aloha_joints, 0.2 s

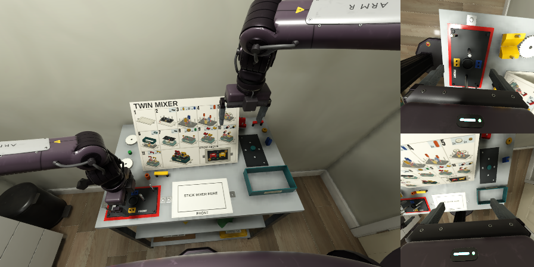R joints 126 31 -122 100 -74 28 154, 497 -161 297, 0 0 -100, 0 -100 0, 110. L joints 95 54 -125 118 -61 -12 60, 365 234 66, -1 0 -100, 100 0 -1, 110. Torso joints 837. Base. Head -4 51. Camera 132 -5 692, 63 -5 -78, -8 -100 0
[1.653, 0.951, -2.185, 2.062, -1.059, -0.205, 1.040, 1.00, 2.200, 0.548, -2.126, 1.738, -1.288, 0.485, 2.682, 1.00, 0.837, 0.000, 0.000, 0.000, -0.078, 0.886]

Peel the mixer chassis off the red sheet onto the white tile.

[1.546, 0.935, -2.163, 1.997, -1.007, -0.256, 0.990, 1.00, 2.198, 0.549, -2.126, 1.741, -1.285, 0.481, 2.684, 1.00, 0.838, 0.000, 0.000, 0.000, -0.078, 0.886]
